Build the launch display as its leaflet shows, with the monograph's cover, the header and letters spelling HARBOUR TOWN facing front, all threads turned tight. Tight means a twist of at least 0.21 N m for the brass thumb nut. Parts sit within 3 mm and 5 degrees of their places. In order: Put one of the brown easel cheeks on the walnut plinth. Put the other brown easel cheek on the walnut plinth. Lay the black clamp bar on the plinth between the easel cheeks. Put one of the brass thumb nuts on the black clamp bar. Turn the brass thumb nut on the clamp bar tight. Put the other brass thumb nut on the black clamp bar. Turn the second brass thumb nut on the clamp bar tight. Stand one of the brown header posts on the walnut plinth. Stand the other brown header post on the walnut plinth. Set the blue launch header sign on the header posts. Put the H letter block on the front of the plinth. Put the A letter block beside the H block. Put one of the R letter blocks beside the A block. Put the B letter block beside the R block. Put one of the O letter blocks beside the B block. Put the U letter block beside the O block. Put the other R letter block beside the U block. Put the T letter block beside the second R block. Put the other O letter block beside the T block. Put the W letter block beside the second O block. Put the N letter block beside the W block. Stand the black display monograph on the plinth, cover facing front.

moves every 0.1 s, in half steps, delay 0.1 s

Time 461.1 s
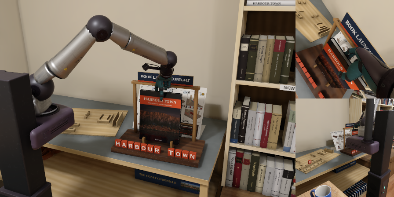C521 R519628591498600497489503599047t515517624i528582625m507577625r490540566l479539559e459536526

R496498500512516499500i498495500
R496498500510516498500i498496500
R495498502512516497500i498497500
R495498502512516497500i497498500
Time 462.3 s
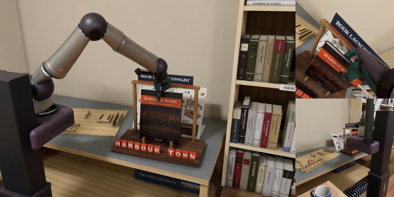C521 R518628593503599516517483597045t515517624i522579625m507577625r490540566l478539560e455533515

R494500499512516499500
R493498501512516499500i501499500
R495500502512516497500
R495500502512514497500
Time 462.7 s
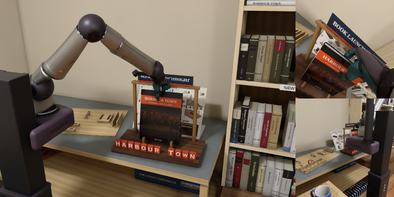C521 R518628594506597523526477594046t515517624i524579626m507578625r490540566l478539560e455534511

R496502503515510496500m499499500
R498504504516506494500
R499504506519502493500
R499504506519500493500i500500499m500498500
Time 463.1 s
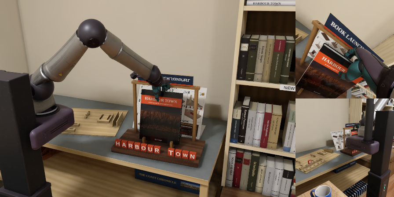C521 R518629595510595530530468590046t515517624i524578626m506578625r490540566l478539560e456537504

R498490504516500494500
R498470499513500495500
R493444483505500498500
R484422464498500499500i499500501
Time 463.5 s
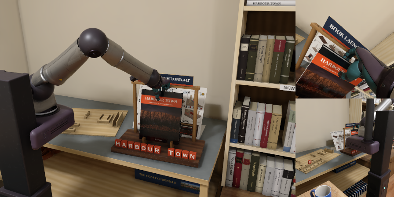C521 R518627596513591538529460587046t515517624i524579625m506577626r490540566l478539560e458544496

R476406440492500503500i500499501
R469398425489500504500i500498501
R467402411486500506500i500498500m500501500
R463410402484500506500e387406541
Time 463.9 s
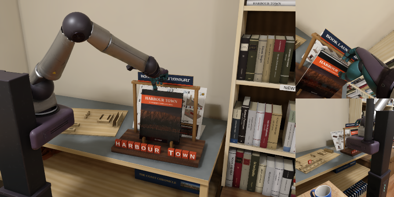C521 R515611586512593535530463588044t515517624i524577626m506576625r490540566l478539560e446531496

R461422392483500507500e387412559
R459430387483500507500e394424573
R459436387483500507500e406440577
R460438390483500507500e418454574
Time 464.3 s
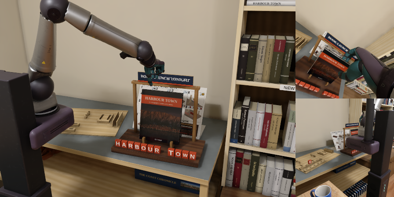C521 R509599568509596525531473591044t515517624i524577625m506577625r490540566l478539560e427516504

R465446401484500506500e437468563
R471456417487498505500e454478549
R479470446e474488532
hold
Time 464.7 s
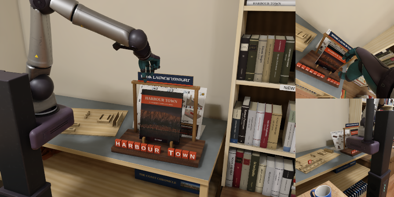C521 R503590552506598517532482593044t515517624i524577625m506577625r490540566l478539560e415510515

R496494489
hold
hold
hold
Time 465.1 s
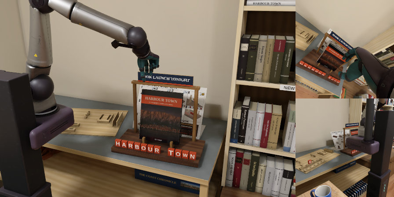C521 R502589549505598516531483593044t515517624i524577625m506577625r490540566l478539560e413509517

hold
hold
R499502502
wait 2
R500500500
hold
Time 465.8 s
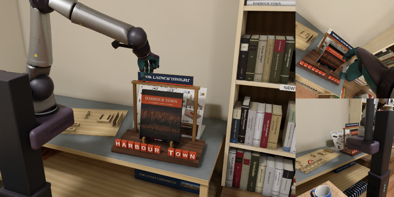C521 R502589549505599516531483593044t515517624i524577625m506577625r490540566l478539560e414509517

hold
hold
hold
hold
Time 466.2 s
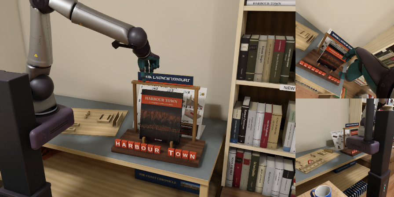C521 R503589549505599516531483593044t515517624i524577625m506577625r490540566l478539560e414509517

hold
hold
hold
hold
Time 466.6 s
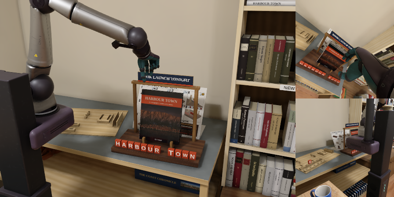C521 R503589549505599516531483593044t515517624i524577625m506577625r490540566l478539560e414509517

done
